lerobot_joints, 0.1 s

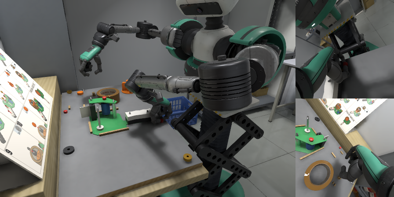R joints 111 74 -94 116 83 -61 23, 519 -241 149, 1 0 -100, 92 38 1, 14, tips 17 26 106, 17 68 107, 6 43 74, -10 40 66, -21 39 59. L joints 104 34 -108 114 126 -75 -97, 297 44 15, 0 -1 -100, 96 26 -1, 4, tips 18 -32 106, 19 -57 107, 6 -43 70, -10 -40 62, -21 -40 56. Torso joints 211. Base. Camera 587 643 440, -33 -84 -43, -93 36 -1
{"right_j1.pos": 111.5, "right_j2.pos": 73.5, "right_j3.pos": -93.5, "right_j4.pos": 115.7, "right_j5.pos": 82.7, "right_j6.pos": -60.9, "right_j7.pos": 22.9, "right_grip.pos": 15, "right_thumb_x.pos": 16.9, "right_thumb_y.pos": 26.3, "right_thumb_z.pos": 106.4, "right_index_x.pos": 17.3, "right_index_y.pos": 67.9, "right_index_z.pos": 107.4, "right_middle_x.pos": 6.5, "right_middle_y.pos": 43.5, "right_middle_z.pos": 73.7, "right_ring_x.pos": -9.7, "right_ring_y.pos": 40.4, "right_ring_z.pos": 65.7, "right_little_x.pos": -21.0, "right_little_y.pos": 39.4, "right_little_z.pos": 59.2, "left_j1.pos": 104.2, "left_j2.pos": 34.5, "left_j3.pos": -107.9, "left_j4.pos": 113.7, "left_j5.pos": 126.3, "left_j6.pos": -74.8, "left_j7.pos": -96.6, "left_grip.pos": 4, "left_thumb_x.pos": 18.0, "left_thumb_y.pos": -31.5, "left_thumb_z.pos": 105.9, "left_index_x.pos": 19.3, "left_index_y.pos": -57.3, "left_index_z.pos": 107.4, "left_middle_x.pos": 6.4, "left_middle_y.pos": -43.3, "left_middle_z.pos": 69.8, "left_ring_x.pos": -9.7, "left_ring_y.pos": -40.1, "left_ring_z.pos": 62.0, "left_little_x.pos": -20.8, "left_little_y.pos": -39.7, "left_little_z.pos": 55.8, "t1.pos": 211.2, "forward.pos": 0.0, "left.pos": 0.0, "turn_left.pos": 0.0}

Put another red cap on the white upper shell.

{"right_j1.pos": 111.5, "right_j2.pos": 73.6, "right_j3.pos": -93.5, "right_j4.pos": 115.7, "right_j5.pos": 82.7, "right_j6.pos": -60.9, "right_j7.pos": 22.9, "right_grip.pos": 15, "right_thumb_x.pos": 16.7, "right_thumb_y.pos": 26.1, "right_thumb_z.pos": 106.5, "right_index_x.pos": 17.0, "right_index_y.pos": 67.6, "right_index_z.pos": 107.6, "right_middle_x.pos": 6.5, "right_middle_y.pos": 43.4, "right_middle_z.pos": 73.0, "right_ring_x.pos": -9.8, "right_ring_y.pos": 40.3, "right_ring_z.pos": 65.5, "right_little_x.pos": -20.7, "right_little_y.pos": 39.4, "right_little_z.pos": 59.2, "left_j1.pos": 105.2, "left_j2.pos": 34.9, "left_j3.pos": -106.7, "left_j4.pos": 114.2, "left_j5.pos": 127.4, "left_j6.pos": -76.0, "left_j7.pos": -95.8, "left_grip.pos": 0, "left_thumb_x.pos": 17.5, "left_thumb_y.pos": -35.8, "left_thumb_z.pos": 103.6, "left_index_x.pos": 19.8, "left_index_y.pos": -48.1, "left_index_z.pos": 103.8, "left_middle_x.pos": 6.4, "left_middle_y.pos": -43.3, "left_middle_z.pos": 66.8, "left_ring_x.pos": -9.7, "left_ring_y.pos": -40.1, "left_ring_z.pos": 59.0, "left_little_x.pos": -20.0, "left_little_y.pos": -39.9, "left_little_z.pos": 54.4, "t1.pos": 211.2, "forward.pos": 0.1, "left.pos": 0.2, "turn_left.pos": 0.0}
